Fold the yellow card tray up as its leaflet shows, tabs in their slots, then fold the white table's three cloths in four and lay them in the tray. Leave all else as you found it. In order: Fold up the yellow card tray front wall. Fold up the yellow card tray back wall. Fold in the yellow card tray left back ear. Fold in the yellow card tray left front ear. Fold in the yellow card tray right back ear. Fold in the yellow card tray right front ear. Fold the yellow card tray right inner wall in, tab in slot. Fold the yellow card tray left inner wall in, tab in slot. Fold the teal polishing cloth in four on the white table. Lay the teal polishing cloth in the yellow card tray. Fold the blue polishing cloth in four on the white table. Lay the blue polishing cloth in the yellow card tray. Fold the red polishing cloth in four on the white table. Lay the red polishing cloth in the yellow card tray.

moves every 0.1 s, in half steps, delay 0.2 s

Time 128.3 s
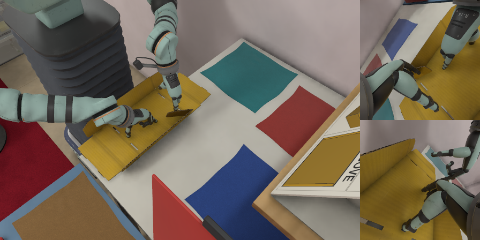C555 R468696378499600500582501558061t513490602i513591603m505537562e384625355 L490681396481595525443469576055t513510603i513421606m505464563e485648476

Rt501505501i500501499 L504502490
Ri500501499 L503502492
Ri500501499 L503500494
Ri499501499 Li500501500
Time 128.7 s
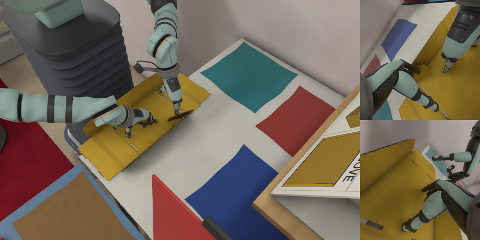C555 R468696378499600500582501558061t513490602i513591603m505537562e384625355 L491682393481595525443469576056t513510603i513420606m505464563e485647473

Ri499502499
hold
hold
Ri499501499
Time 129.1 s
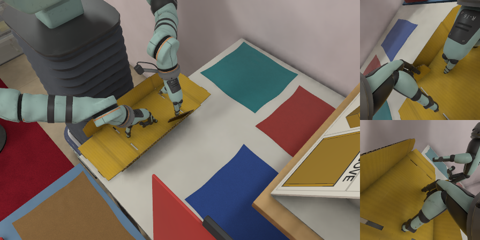C555 R469696378499600500582501558062t513489602i513591603m505537562e384625355 L491682393481595525443469576055t513510603i513421606m505464563e485646473

Ri499501499 Li500501500
L498496507
L496494515
L495490524i500501501
L497488528
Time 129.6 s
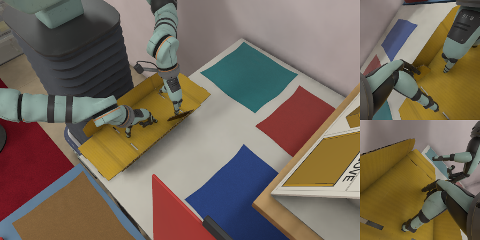C555 R469696378499600500582501558061t513490602i513591603m505537562e384625355 L491682394481595525443469576055t513510603i513422606m505464563e485647473

L501490533
L507490535i500492499
L512492536i500489498
L516494534
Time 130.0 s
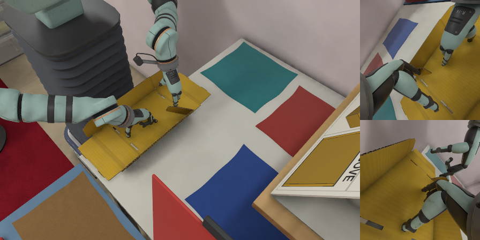C555 R468696378499600500582501558061t513490602i513591603m505537562e384625355 L490680400481595525443469576054t513510603i513422607m505464563e485649478

L521496530
L527498524i500498499e518494521
L528502520
Ri500501499 L525500514t500498501i499500500
